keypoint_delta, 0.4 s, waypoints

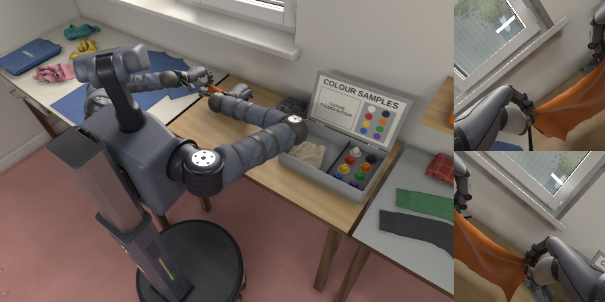R -24 869 1054, 26 89 37, 53 -45 72, 0, tips 16 44 122, 23 59 125, 6 56 124, -10 43 56, -22 42 51. L -182 870 1189, 33 89 31, -61 45 -65, 0, tips 17 -43 122, 23 -57 125, 6 -55 124, -10 -43 56, -22 -42 51. Base. Camera 1006, -8 75 66, 99 11 0

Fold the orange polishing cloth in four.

R513516514519483529517478526t501513495i498490496m499492496r500500500l500500500 L512516516524483524521478522t500486494i498509497m500506497r500500500l501501501 B500500500
